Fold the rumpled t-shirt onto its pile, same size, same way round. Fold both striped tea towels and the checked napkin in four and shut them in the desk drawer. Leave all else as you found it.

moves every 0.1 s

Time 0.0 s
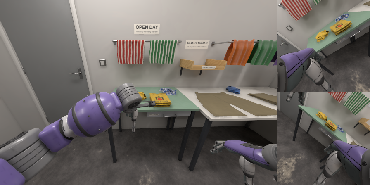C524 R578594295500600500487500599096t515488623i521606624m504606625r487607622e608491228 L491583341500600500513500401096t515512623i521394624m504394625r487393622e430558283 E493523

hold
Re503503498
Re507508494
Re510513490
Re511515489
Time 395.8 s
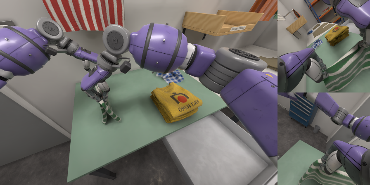C545 R462568304500600500404500471000t516533624i521547625m504546625r487547622e554532297 L446568347500600500406500465000t515468623i521453624m503454624r488453622e397539275 E500545

R505481494500501500500 L504480493501499501500e496489498
R510480489500502500500 L508480488502498501500e492489494
R517485484500503500500 L514485483503498501500
R522493481 L520493480504499502500
R525498481500502500500 L523498479504499502500
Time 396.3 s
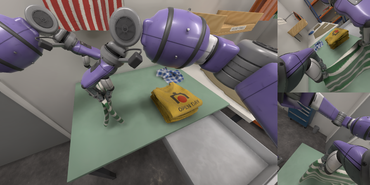C545 R470561297500600500403500474000t516533624i521547625m504546625r487547622e562528296 L453560339497600505407500463000t515468623i521453624m503454624r488453622e394536272 E500545

R527499481e529498493 L525499479504499501500
R526499481499501500500e528498492 L525499480503499501500
R526499481499501500500e529498490 L525499481503499501500
R526499482 L525500481503499501500
R526500483499501499500 L525501481502500501500
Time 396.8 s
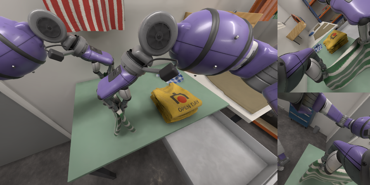C545 R484561288500600500403500476000t516533624i521547625m504546625r487547622e577528291 L466561329495599511408500461000t515468623i521453624m503454624r488453622e392536270 E500545

R522501485499501499500 L521501485502500501500
R516500489 L515500490
R508500494 L508500495
L502500498
hold
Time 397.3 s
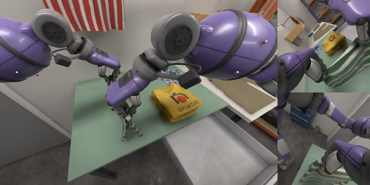C545 R489561284500600500403500477000t516533624i521547625m504546625r487547622e584529288 L471561325494599513408500461000t515468623i521453624m503454624r488453622e393536272 E500545

hold
hold
hold
B499499500
B493496500
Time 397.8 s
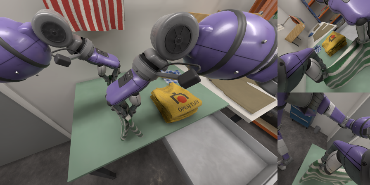C545 R489561284500600499403500477000t516533624i521547625m504546625r487547622e584528288 L471561325495599513408500461000t515468623i521453624m503454624r488453622e393536272 E500545

B483491500
B471484500
B460478499
B453473499
B447470499
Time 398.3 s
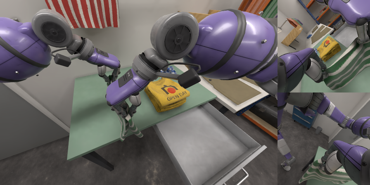C545 R489561284500600499403500477000t516533624i521547625m504546625r487547622e582528291 L471561325495599512408500461000t515468623i521453624m503454624r488453622e392536274 E500545

B444469500
B444469500
B446470499
B451473499
B458477499
